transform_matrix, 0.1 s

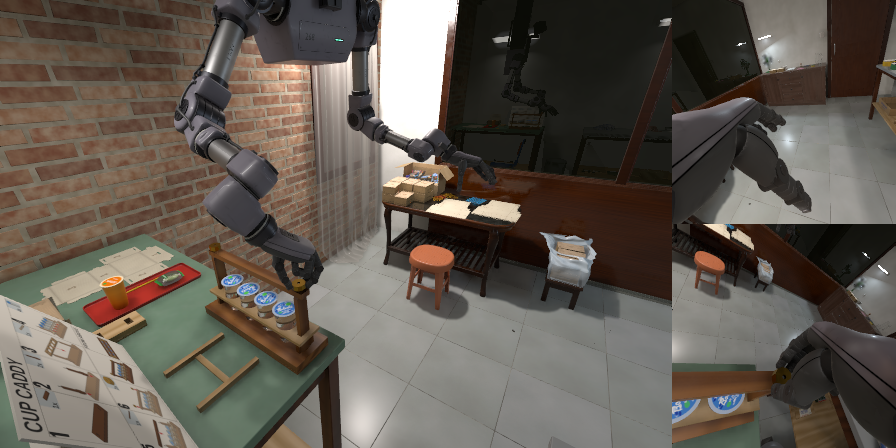R 384 -419 1008, 1 -1 -100, 45 89 0, 22, tips 15 29 124, 22 64 125, 5 67 125, -12 41 58, -27 39 53. L 457 353 1050, 44 -22 -87, -75 -62 -23, 96, tips 15 12 123, 26 -105 124, 5 -106 125, -16 -106 122, -40 -102 103. Base. Camera 825 -750 1380, -64 66 -40, 73 69 -3
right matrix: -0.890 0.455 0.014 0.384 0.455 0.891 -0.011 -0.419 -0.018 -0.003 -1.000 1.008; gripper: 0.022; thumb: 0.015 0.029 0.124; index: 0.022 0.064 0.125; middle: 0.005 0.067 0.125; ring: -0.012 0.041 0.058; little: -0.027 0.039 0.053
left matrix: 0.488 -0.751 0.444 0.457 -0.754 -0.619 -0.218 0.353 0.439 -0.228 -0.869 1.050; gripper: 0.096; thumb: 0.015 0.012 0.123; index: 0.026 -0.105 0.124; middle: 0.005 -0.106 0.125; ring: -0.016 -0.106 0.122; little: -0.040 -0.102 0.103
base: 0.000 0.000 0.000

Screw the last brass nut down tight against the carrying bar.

right matrix: -0.594 0.804 0.023 0.385 0.805 0.594 -0.005 -0.418 -0.018 0.016 -1.000 1.008; gripper: 0.007; thumb: 0.017 0.048 0.118; index: 0.021 0.055 0.122; middle: 0.005 0.057 0.121; ring: -0.012 0.042 0.056; little: -0.027 0.039 0.052
left matrix: 0.489 -0.751 0.445 0.457 -0.754 -0.620 -0.217 0.353 0.438 -0.229 -0.869 1.050
